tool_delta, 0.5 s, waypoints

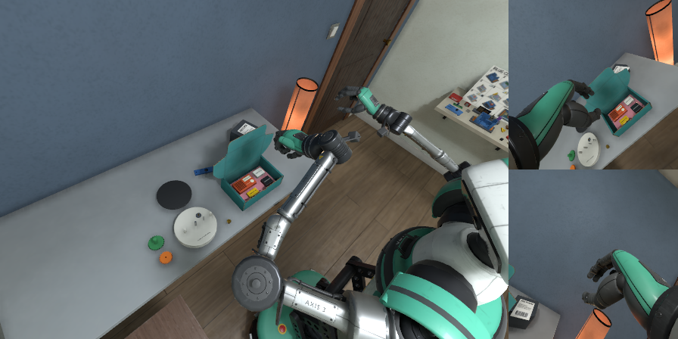R 404 500 771, -65 56 51, -44 -83 35, 28, tips 14 16 124, 21 58 125, 4 59 125, -10 40 66, -21 39 60. L 190 542 505, -8 99 14, 48 16 -86, 38, tips 20 -44 122, 21 -97 125, 4 -97 125, -10 -40 67, -21 -38 61. Base. Camera 904, 12 78 62, 99 -15 0

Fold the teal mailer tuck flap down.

R502501501499500500501t500500500m500500500r500500500l500500500 L498499501500500500499t501499500r500500500l500500500 B492494507
